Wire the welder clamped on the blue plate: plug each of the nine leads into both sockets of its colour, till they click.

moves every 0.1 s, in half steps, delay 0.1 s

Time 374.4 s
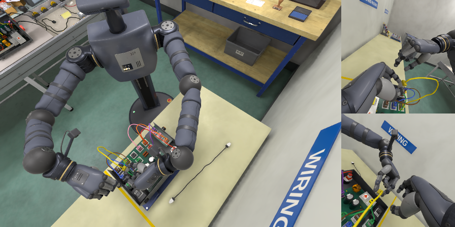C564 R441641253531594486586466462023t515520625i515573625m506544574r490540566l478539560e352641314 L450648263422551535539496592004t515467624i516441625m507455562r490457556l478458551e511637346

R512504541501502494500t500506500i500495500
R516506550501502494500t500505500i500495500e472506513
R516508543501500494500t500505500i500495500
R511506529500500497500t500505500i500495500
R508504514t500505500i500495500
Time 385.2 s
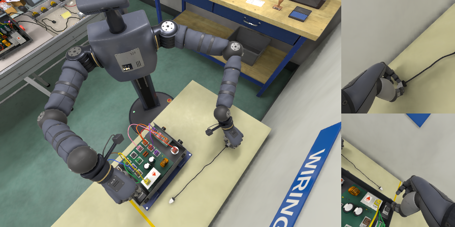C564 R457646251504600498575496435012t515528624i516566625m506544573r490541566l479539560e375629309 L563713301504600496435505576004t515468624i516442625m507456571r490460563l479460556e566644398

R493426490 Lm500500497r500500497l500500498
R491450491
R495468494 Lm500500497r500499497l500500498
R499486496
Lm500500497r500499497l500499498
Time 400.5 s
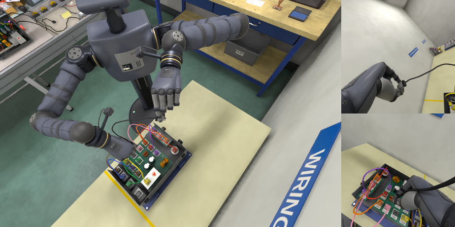C564 R448666290512596527579507439000t515540625i516552626m506545563r490542556l478542551e351646315 L489604295489575434516567573004t515467624i516441625m507455563r489457555l478458551e560608393

R496538495500510503500 L545564497508524501500e531544539
R489534491500508503500 L536552496506520501500
R479532488501506502500 L523536498506514501500
R471528487 L512518499503508500500
R468522486 L504506499
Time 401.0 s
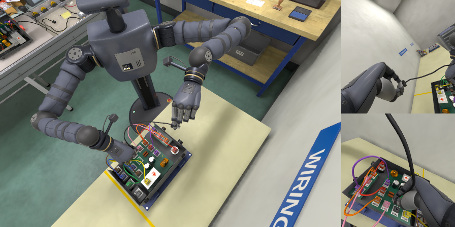C564 R445675288512596527575509434000t515540625i516552626m506545563r490543556l478542551e348649317 L498617295478578441527563573004t515467624i516441625m507455563r489457555l478458551e565616400

R471520487 Lt502489497i502511496
R479514491
R486510495
R493506497
hold
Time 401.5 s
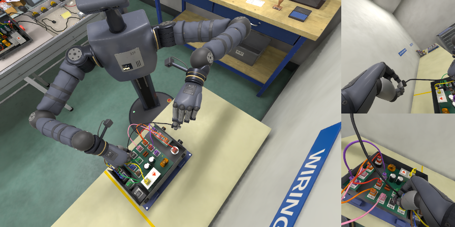C564 R439679286512596527575509434000t515540625i516552626m506545563r490543556l478542551e344651319 L498617294478578441527563573004t516468624i516442625m507455563r489457555l478458551e565616400

hold
hold
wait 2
R500500500504502502500
R499502498508504504500
R500506497512508506500
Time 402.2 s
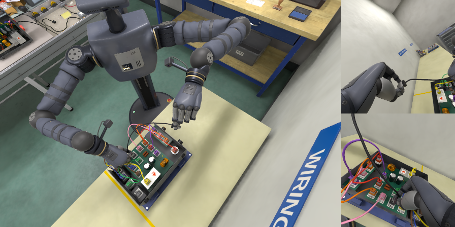C564 R439679286511595528574511434000t515540625i516552626m506545563r490543556l478542551e345650319 L498617295478578441527563573004t516468624i516442625m507455563r489457555l478458551e565616400

R502508496515510507500
R502508496512508506500
R500510497508506504500
R500512500504502502500
R498514501
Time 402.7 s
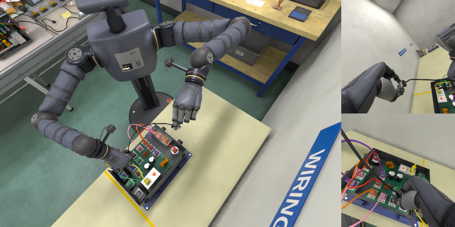C564 R439681285509592537569521430000t515540625i516552626m506545563r490543556l478542551e348651318 L498617294478578441527563573004t516468624i516442625m507455563r489457555l478458551e565616400

R498516501
R497522500
R496528501501500502500
R494534502
R494538502
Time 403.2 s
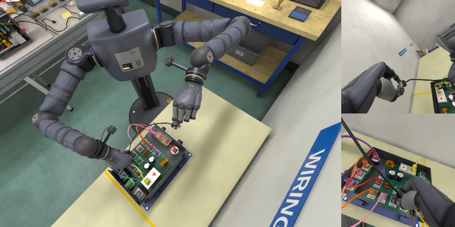C564 R440683285510593537569520430000t516539626i517551626m506545563r490543556l478542551e347652318 L498616295478578441527563573004t516468624i516442625m507455563r489457555l478458551e565616400

R494536502
R494530502
R494526502 L499502496
R497516502
R497506502
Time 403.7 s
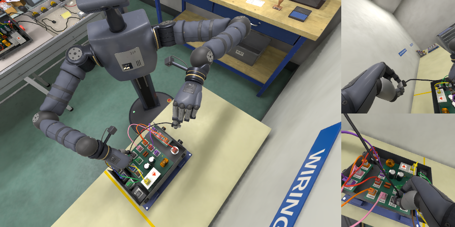C564 R440684285510593536569520430000t516539626i517551626m506545563r490543556l478542551e347652318 L498617295478578441527563573004t516468624i516442625m507455563r489457555l478458551e565616400

R498500501i502486495
R498494501
hold
hold
hold
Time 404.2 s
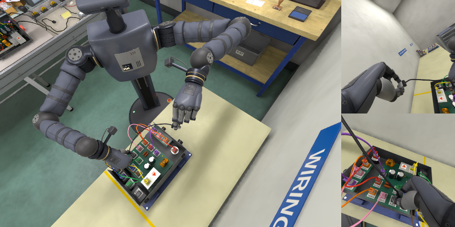C564 R439683285509592537569522431000t515540626i516552626m506545563r490543556l478542551e348652318 L498617294478578441527563573004t516468624i516442625m507455563r489457555l478458551e565616400

Rt501512495i502489496r500500501 L496502498504502502500
Rt500500498i500502499m500499505r500499502l501498502 L490506493506502505500
Rt500486499i499516500m500498508r500498505l500499505 L481512487510504510500
R497494500t500482500i499521500m500500506r500498508l500498505 L473516480516508516500
R496488498t500483500i499520500m500500504r500499507 L467520475521510519500
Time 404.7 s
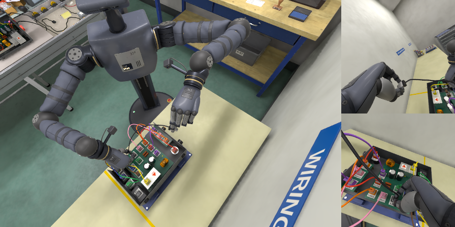C564 R439682285509592537569522431010t515529625i516565626m506543570r490540561l478540555e347651318 L493619292470580449526559577004t516468624i516442625m507455563r489457555l478458551e564616395

R495480494t499492500i499509500m500500503l500500502 L465522471524510522500
R493466490m500500502r500500502l501500502 L463524470525510524500
R489450488496498498500m500500503 L463524470525510524500
R491436487492496496500i500499500m500500502l500500502e495468496 L462524471524510522500e476512453
R495424486488492494500l500500502 L462524471524510522500e474514454
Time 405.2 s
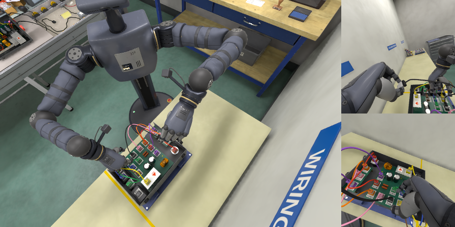C564 R437672282509593535570519431023t515521625i515574626m506543574r490540566l479539558e347646317 L482626285449581472523545587004t516468624i516442625m507455563r489457555l478458551e558618383

R499414486483490493500 L461526469524512522500
R504410485479488491500 L462526468524512522500
R506414481477486489500 L463526470525510524500
R505424476476486488500 L462526471525510524500
R505438466473486487500 L462528471524510522500
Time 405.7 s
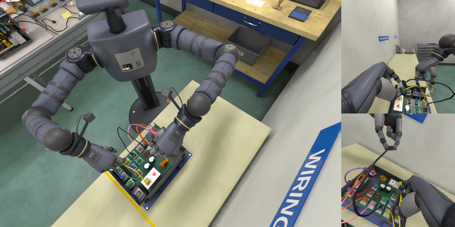C564 R438649277515597517578499438023t515521625i515574626m506543574r490540566l479539560e348639316 L471632277430571496524528593004t516468624i516442625m507455563r489457555l478458551e549627369

R508454457473486487500 L461528469524510522500
R511466450473484487500 L461528469524510522500
R514474448473484487500 L461528469524510522500
R513476449475486489500 L461528469524510522500
R512478452475488489500e515500494 L460526472524510522500e439526460
